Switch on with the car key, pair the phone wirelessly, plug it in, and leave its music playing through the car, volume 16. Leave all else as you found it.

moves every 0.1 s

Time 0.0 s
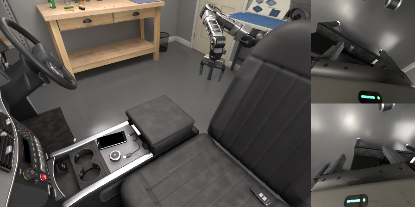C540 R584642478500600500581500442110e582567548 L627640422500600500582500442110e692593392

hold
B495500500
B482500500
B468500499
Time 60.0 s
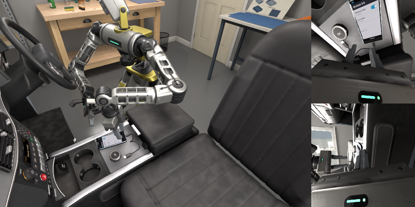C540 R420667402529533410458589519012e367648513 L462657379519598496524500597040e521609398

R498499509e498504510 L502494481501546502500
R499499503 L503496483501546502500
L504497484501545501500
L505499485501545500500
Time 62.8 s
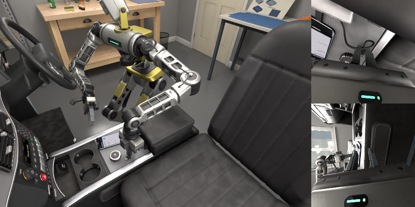C540 R419667404529533410458589519030e367649516 L473673361491599492569500428015e537603405

hold
hold
L502493501
L503486503500497500500
L503487503500481500500
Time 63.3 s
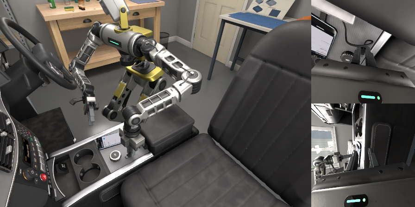C540 R419667404529533410458589519030e367649516 L474669362492599491573500432015e538602406

L502494502500464500500
L502498501500456500500
L502500502500455500500
L502500503500455500500
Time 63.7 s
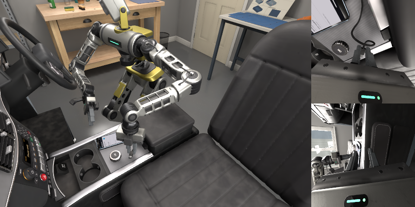C540 R419667404529533410458589519030e367649516 L475668363499599488600500490015e538602406

L503500503500454500500
L503501502500454500500
L503501502500455500500
L502501503500455500500
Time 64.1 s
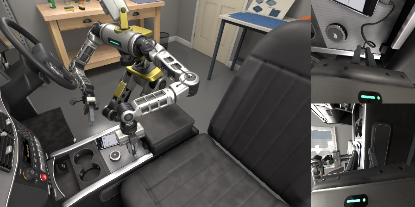C540 R419667404529533410458589519030e367649516 L476668364507599490583500556015e535604404

L502502503500454500500
L502502503500454500500
L502503504500455500500e495501497
L502503504500455500500e497499498
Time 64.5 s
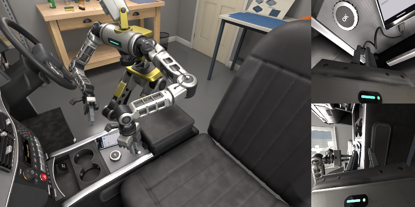C540 R419667404529533410458589519030e367649516 L477669365512599497529499596015e533606403

L501503504499454500500
L500505504499454500500
L500505504500458500500
L501503502500474500500
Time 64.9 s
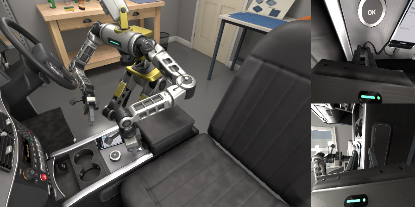C540 R419667404529533410458589519030e367649516 L478671367512599504466500594015e532607402

L501501500500491500500
hold
hold
L502501502501500497500
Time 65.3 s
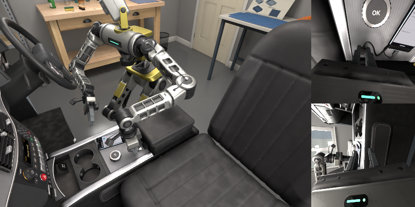C540 R419667404529533410458589519030e367649516 L478671367512599505463500593015e532607403

L505501504502500493500
L505501504503500493500
L504501503502500495500
L504501502
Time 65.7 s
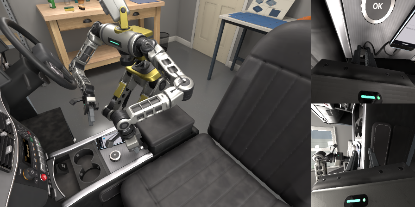C540 R419667404529533410458589519030e367649516 L480672369521598508463500593015e529608401

L503501502500500499500
L502502502
L502503502
L500501502500500502500
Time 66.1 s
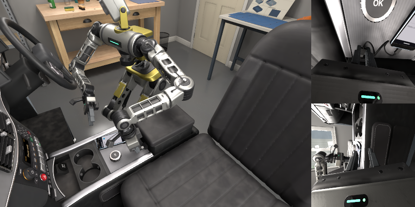C540 R419667404529533410458589519030e367649516 L480672369521597508463500593015e530608402

L500500503499500504500
L500499504498499504500
L500499504499498504500
L501499502499494504500
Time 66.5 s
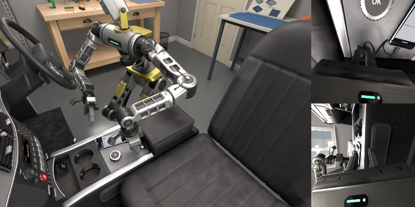C540 R419667404529533410458589519030e367649516 L480672370514599505461501592015e533606403

L503499500500489502500
L505500500501486501500
L506500500501487500500
L506500502501492499500
